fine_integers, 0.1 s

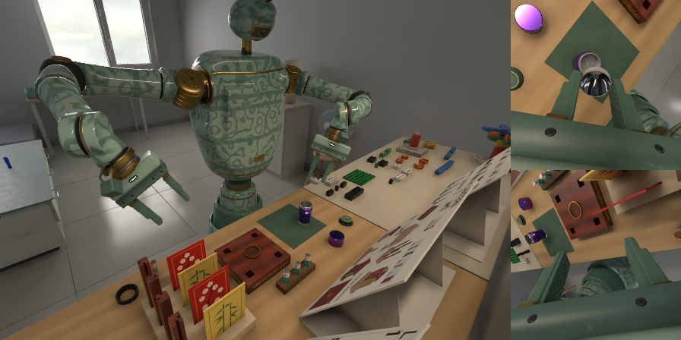R 372 -460 220, 23 49 -84, -18 -83 -53, 66. L 440 -11 172, -4 -47 -88, -87 -42 26, 34. Base. Camera 824 -609 533, -67 59 -45, 66 76 1
37187,-45958,22046,-25646,3215,-2280,6555,43957,-1109,17219,23127,-13689,2896,3377,0,0,0

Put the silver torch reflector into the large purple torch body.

35398,-49878,18643,-26655,4214,-3677,6955,43236,-2112,15943,24868,-13386,2168,3,-4,2,-1
